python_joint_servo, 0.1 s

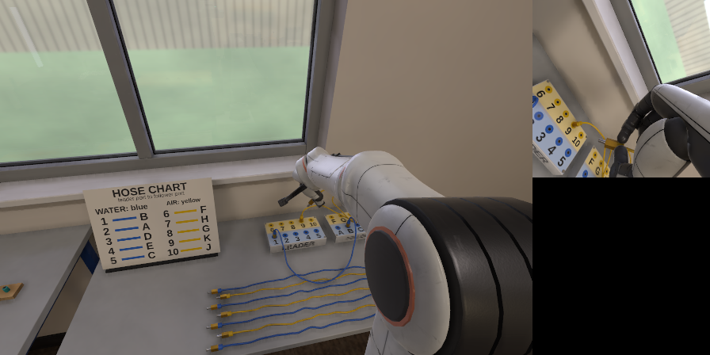R joints 9 1 116 -39 21 -2, 647 -143 246, 13 -45 -88, 99 14 7, 0, tips 22 51 155, 26 78 158, 9 64 89, -15 61 79, -32 60 72. Torso joints 469. Base. Camera 29 140 774, 82 -15 -56, -18 -98 0
arm.servo_j([0.153, 0.021, 2.026, -0.675, 0.358, -0.039])
arm.gripper.move(0.000)
arm.move_thumb(0.022, 0.051, 0.155)
arm.move_index(0.026, 0.078, 0.158)
arm.move_middle(0.009, 0.064, 0.089)
arm.move_ring(-0.015, 0.061, 0.079)
arm.move_little(-0.032, 0.060, 0.072)
torso.move(0.469)
base.move(0.000, 0.000, 0.000)

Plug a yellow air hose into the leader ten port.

arm.servo_j([0.123, 0.077, 2.007, -1.068, 0.346, 0.287])
arm.move_thumb(0.025, 0.073, 0.144)
arm.move_index(0.031, 0.055, 0.142)
arm.move_middle(0.009, 0.065, 0.089)
arm.move_ring(-0.015, 0.062, 0.079)
arm.move_little(-0.031, 0.060, 0.072)
